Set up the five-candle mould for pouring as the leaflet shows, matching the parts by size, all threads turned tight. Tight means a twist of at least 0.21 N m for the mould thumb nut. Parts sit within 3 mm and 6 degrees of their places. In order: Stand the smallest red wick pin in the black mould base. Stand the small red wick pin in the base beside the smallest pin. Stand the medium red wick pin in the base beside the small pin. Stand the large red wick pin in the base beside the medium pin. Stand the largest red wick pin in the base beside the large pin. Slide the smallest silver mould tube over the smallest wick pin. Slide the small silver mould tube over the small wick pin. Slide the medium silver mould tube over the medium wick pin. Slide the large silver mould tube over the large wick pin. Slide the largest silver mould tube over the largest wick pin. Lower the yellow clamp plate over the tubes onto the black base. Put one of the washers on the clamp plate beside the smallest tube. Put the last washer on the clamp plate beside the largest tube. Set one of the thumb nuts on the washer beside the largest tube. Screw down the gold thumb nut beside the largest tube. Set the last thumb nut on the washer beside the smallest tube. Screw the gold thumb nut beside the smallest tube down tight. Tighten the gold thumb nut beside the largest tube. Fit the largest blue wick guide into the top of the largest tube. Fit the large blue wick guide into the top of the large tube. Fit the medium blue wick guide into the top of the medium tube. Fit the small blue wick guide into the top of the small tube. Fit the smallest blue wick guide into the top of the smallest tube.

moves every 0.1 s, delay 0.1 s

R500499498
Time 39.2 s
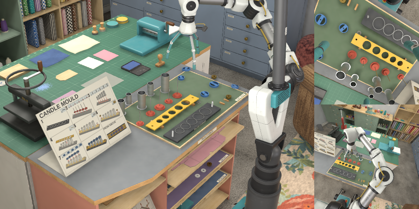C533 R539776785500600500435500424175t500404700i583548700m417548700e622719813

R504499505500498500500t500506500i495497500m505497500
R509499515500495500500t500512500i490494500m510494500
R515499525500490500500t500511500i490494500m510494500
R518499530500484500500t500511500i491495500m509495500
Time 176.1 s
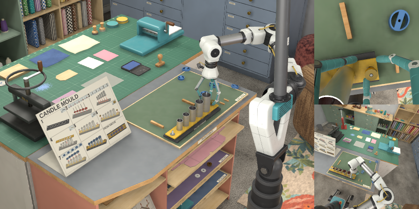C533 R569833779500600500598500519052t500470699i526515699m468517700e649758816

R495499516m512497498
R501499517m512499498
R509500513m508503499
R514500509m505506500
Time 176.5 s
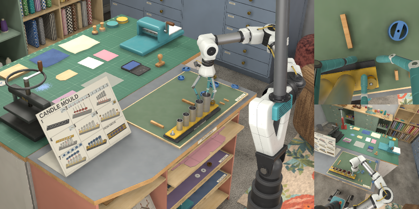C533 R566833784500600500598500518045t500470699i526515699m475508698e649759816

R516499502m497504501
R516499496m494505502
R514499489m492504502
R511499484m490504502
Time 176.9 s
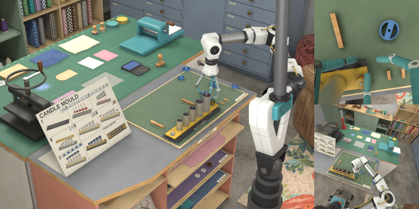C533 R570833787500600500598500518042t500470699i526515699m482513698e654760817

R505499481m488504502
R499499481m487502502
R492499484m490499501
R487499488m494496501
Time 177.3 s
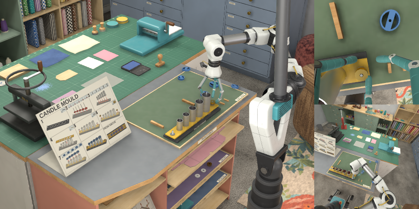C533 R573833782500600500598500519050t500470699i526515699m473520700e654760817

R484499495m499497500e486498499
R484499502m504498499e490497499
R486499508m506499499
R490499513m508499499
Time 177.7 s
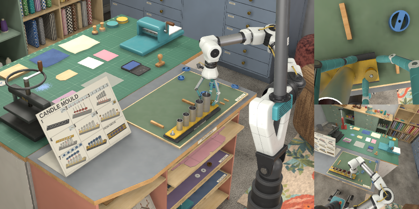C533 R568833780500600500598500518052t500470699i526515699m467516700e649758816

R496499515m509500499
R502499517m511500499
R509499514m511502499
R514499510m512503499
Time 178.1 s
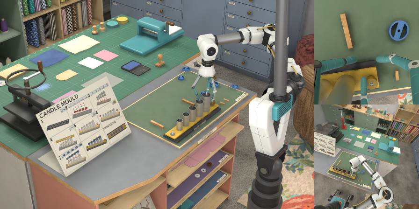C533 R565833784500600500598500518051t500470699i526515699m467510700e648759816

R518499503m507507499
R518499496m501510500
R515499489m498508501
R511499484m494507502
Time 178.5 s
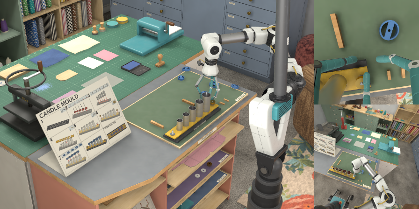C533 R571833787500600500598500518042t500470699i526515699m483512697e654759817

R504499482m494499501
R499499482m494498501
R492499486m495496501
R487499489
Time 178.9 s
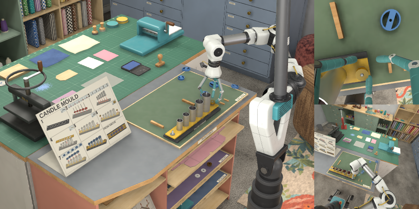C533 R573833782500600500598500519048t500470699i526515699m477520699e654759817

R484499495m496493500
R482499501m499490499
R484499508m502490499
R488499513m507492498e499500500
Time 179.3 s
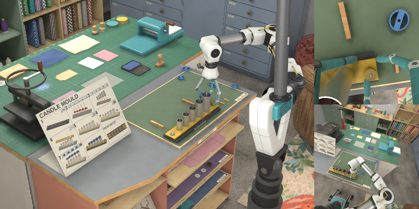C533 R569833780500600500598500519053t500470699i526515699m466519701e649759816

R495499516m507497499e505499500
R502499516m506499499
R509499512m504501500
R513500508m503503500
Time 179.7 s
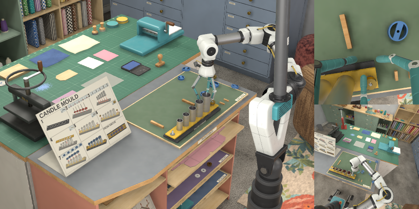C533 R566833785500600500598500518047t500470699i526515699m472507699e649758816

R516500502m501505500
R518499496m498508501
R516499489m496511502
R513499484m491514504
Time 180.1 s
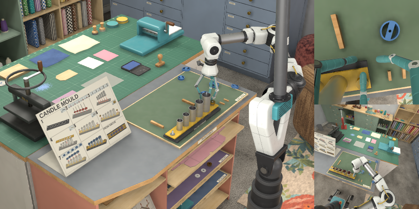C533 R570833787499600500598501518041t500470699i526515699m481502696e654759817

R507499480m486518505
R500499479m483511504
R496499484m487506502
R497499491m497498500
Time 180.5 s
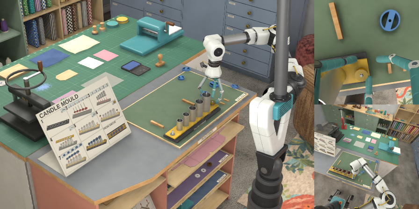C533 R573833782500600500598500518051t500470699i526515699m473521700e654759817

Rm503494499
Rm505494499
hold
Rm503497499
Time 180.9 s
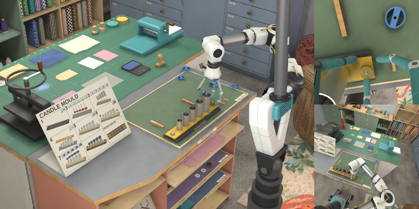C533 R572834780500600500598500518050t500470699i526515699m471517700e653759817

R498499498m504497499
R492499497
R487499497m504497499
R483499501m505496499
R484499506m507494499
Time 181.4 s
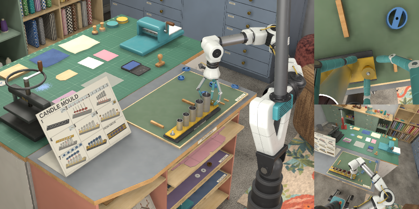C533 R571834779500600500598500519051t500470699i526515699m470519700e651759816

R487499512m509493498
R492499515m512494498
R499499517m513497498
R505499515m511500498
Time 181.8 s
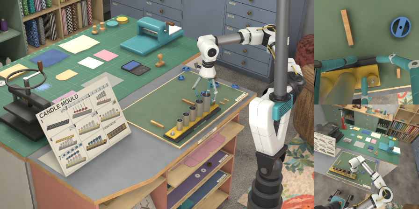C533 R566834782500600500598500518049t500470699i526515699m470511699e648759816

R511499511m507504499
R515499505m503506500
R516498498m496505501e516498500
R515499492m494504502e514499500
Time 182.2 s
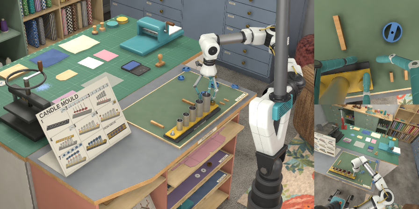C533 R568834787500600500598500518042t500470699i526515699m482512697e652760817

R512499486m492502502
R508499482m489503502
R502499481m487502502
R495499482m487501502
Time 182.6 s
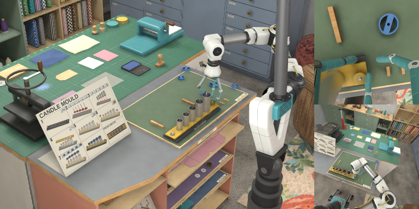C533 R573834784500600500598500518044t500470699i526515699m481516698e655759817

R488499486m489497502
R485499492m495494501
R484499499m500496500
R485499506m505499499
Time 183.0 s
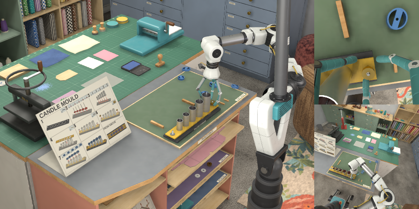C533 R570834779500600500598500519052t500470699i526515699m467516701e650759816

R488499511m507500499
R493499514m508500499
R500499516m509501499
R506499515m511502498
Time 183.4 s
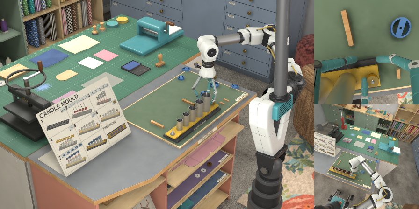C533 R566834782500600500598500518052t500470699i526515699m466513700e647759816

R512499512m511503498
R516499507m512509499
R518499499m504510501
R517499491m499510502e513500500
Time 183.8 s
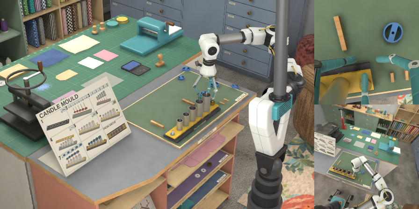C533 R568834787500600500598500518043t500470699i526515699m480510697e652760817

R512499486m496505502e509498500
R507499483m495501501
R501499482m495498500
R497499484m495497500
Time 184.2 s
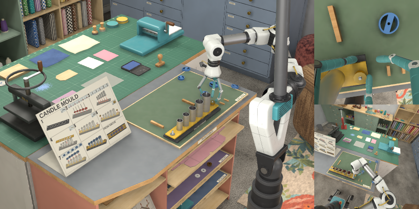C533 R573834784500600500598500518047t500470699i526515699m479519699e655759817

R496498489m496495500
hold
Rm497492500
Rm498491500
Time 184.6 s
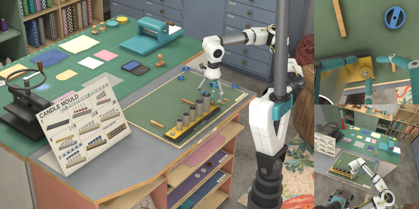C533 R572834780500600500598500519050t500470699i526515699m473520700e653759817

Rm499491499
R498499498m503494499
R493499497m504497499
R488499497m505498499
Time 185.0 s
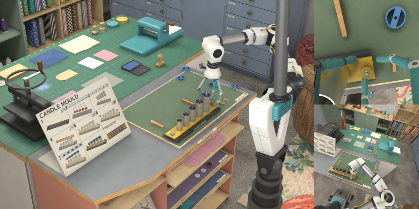C533 R572834780500600500598500519050t500470699i526515699m469513700e652759817

R484499501m506499499
R485499506m507498499
R488499511m508499499
R493499514m508501499
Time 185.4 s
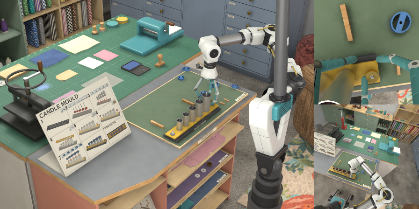C533 R567834780500600500598500519050t500470699i526515699m470512699e648759816

R500500516m508502499
R506500514m505505500
R512500511m504507501
R516500505m501509501
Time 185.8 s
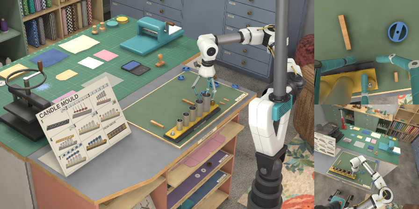C533 R566834785500600500598500518044t500470699i526515699m477508698e649759817

R517500498m497507501
R516499491m495506502
R512499486m493504502e509499500
R507499483m492502502e502496499
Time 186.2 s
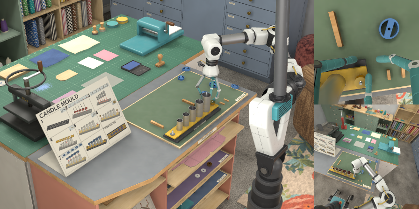C533 R571834786500600500598500518045t500470699i526515699m481517699e655760817

R501499482m494499500
R495498483m496497500
R489499486
R485499492m499496499
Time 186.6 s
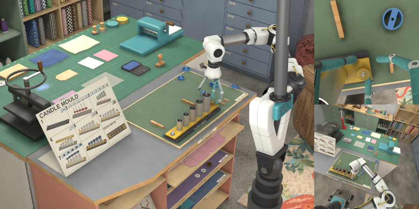C533 R573834781500600500598500519051t500470699i526515699m472520700e653759817

R483499499m501495499
R484499506m503496499
R488499512m505496499
R493499516m506498499
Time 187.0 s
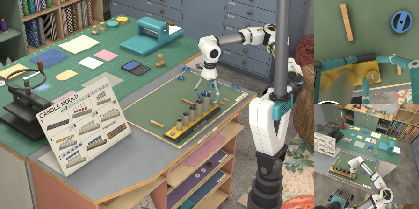C533 R567834780500600500598500518051t500470699i526515699m468515700e648758816

R500499517m507500499
R506499515m506502500
R512499512
R517500506
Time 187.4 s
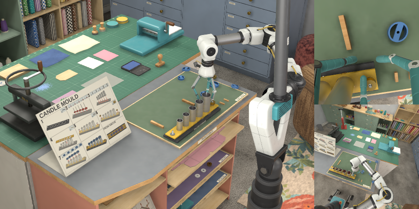C533 R566834785500600500598500518047t500470699i526515699m472508699e649759816

R519500498m501509501
R518500491m498511501
R515500485m494511502
R509499481m491508502
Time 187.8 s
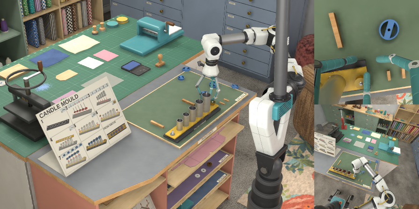C533 R571834787500600500598500518042t500470699i526515699m483513698e655760817

R502498480m495500501
R498499481m497497500
R502501482m499496500e498498500
R506501485m500495500e503499500
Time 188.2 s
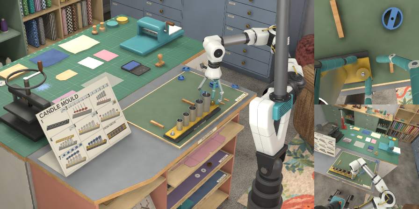C533 R573834781500600500598500518050t500470699i526515699m473520700e654760817

Re505499500
hold
hold
hold
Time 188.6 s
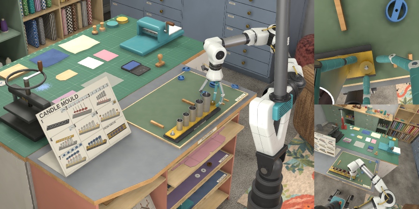C533 R575835777500600500598500518048t500470699i526515699m473515700e654759817

R500499499
R500494500500501500500t500499500
R501482503500502500500
R502471512500505500500
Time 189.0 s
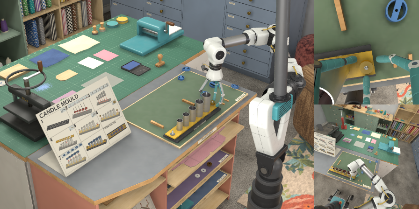C533 R574835777500600500598500518048t500470699i526515699m473515700e654759817

R504469528500509500500
R506476544500512500500
R507488555500514500500
R508499559500514500500e525508500
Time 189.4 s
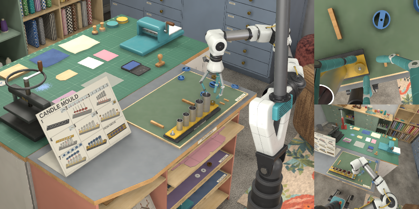C533 R575825786500600500600500509049t500469699i526515699m473515700e659757816

R508506560501514499500e523508499
R508508561501514499500e519506499
R508508561501515500500
R508508560501515500500
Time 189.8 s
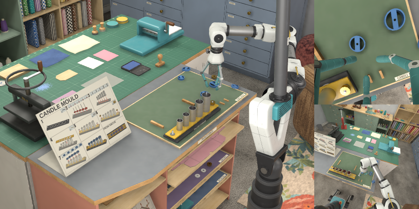C533 R578826807500600499600500492049t500469699i526515699m473515700e666760816

R508508560501515500500
R508508560501514500500
R508508560501514500500
R508507560501514500500
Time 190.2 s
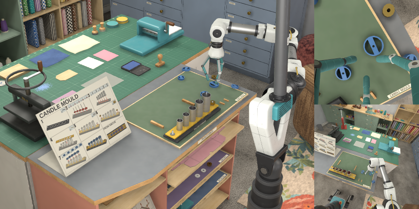C533 R581830829500600499597500474049t500469699i526515699m473515700e669762816

R508508560501515500500
R507507557501514500500
R506506549502512500500
R504504536502509500500e489501501
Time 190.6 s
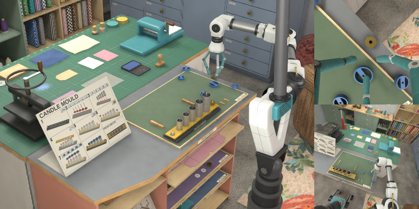C533 R584833850500600498591499458049t500469699i526515699m473515700e667764817

R503501520e494498500
hold
hold
hold
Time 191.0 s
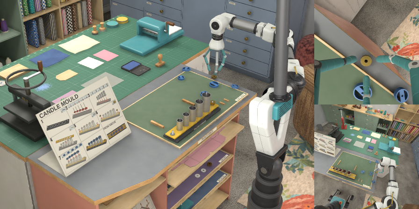C533 R585834860500600499587500451049t500469699i526515699m473515700e664764817

R499510498500505500500t500501500i499500500m502499500
R499520498500509500500t500505500i496498500m505497500
R499525498500509500500
R499521498t500504500i496498500m504498500
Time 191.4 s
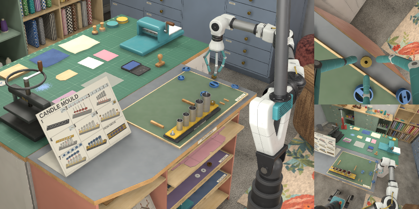C533 R585837860500600500585500447045t500471699i525515699m476514700e664765817

R500512498t500502500i497498500m504498499
Rt500508498i490494497m511494497
Rt500501500i498499500m502499500
Rt500499501i502501501m497502501
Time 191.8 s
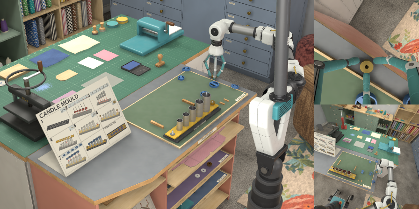C533 R585843860500600500582500443030t500477699i518511698m483510699e664767817

Rt500497501i504503501m494503501
Rt500502500i499499500m502499500
R499498499t500505500i496498500m504498500
hold
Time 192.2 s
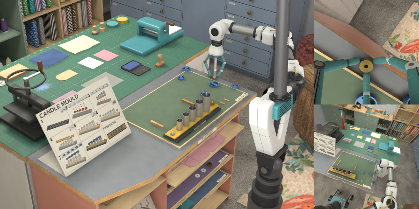C533 R585843860500600500582500443034t500477699i520512699m480511699e664767817

R499499499t500505500i496498500m503498500
Rt500503499i496497499m504497499
Rt500507498i491494497m510494497
R500498499t500511496i485491494m515491494
R500496499
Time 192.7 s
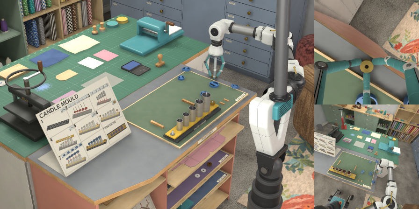C533 R585843860500600500582500443025t500481699i517510699m484509700e664767817

R499492497
R496483489t500509497i486493495
R491476477
R485474462500501500500
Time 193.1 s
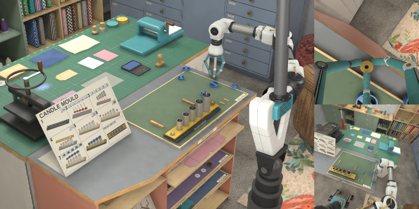C533 R584842859500600500582500443024t500482699i516509699m485509699e664766817

R480477449500502500500
R476481441
R475484439500502500500e489492500
R474485438500502500500e487489499
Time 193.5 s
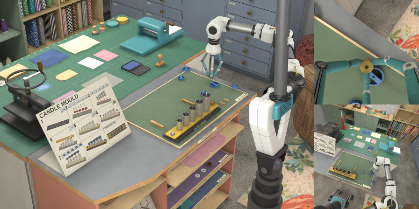C533 R578834845500600500581500442024t500482699i516509699m484509699e663763817

R475486438
R475486437499502500500
R475487438499502500500
R475487438499503500500
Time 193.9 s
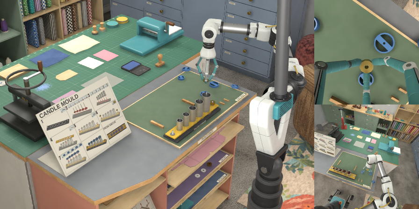C533 R569829823500600501580501440024t500482699i516509699m484509699e658759817

R475486438e472488497
R475485438500502500500
R475486438499502500500
R475486438499502500500
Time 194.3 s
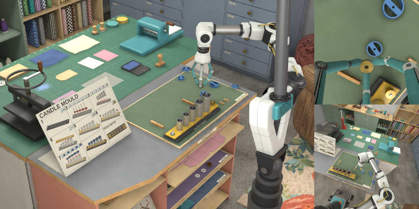C533 R560825802500600501578500438024t500482699i516509699m484509699e648755816

R475486438499502500500
R475486438500502500500
R475487438500503500500e459485485
R475487438
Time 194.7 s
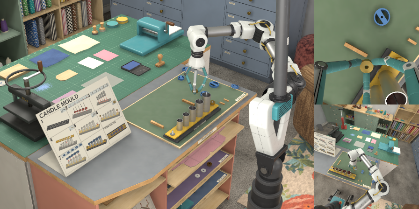C533 R551821781500600500577500436024t500482699i516509699m484509699e633751812

R475486438499502500500
R475486438499502500500
R475487438
R475487438500502500500
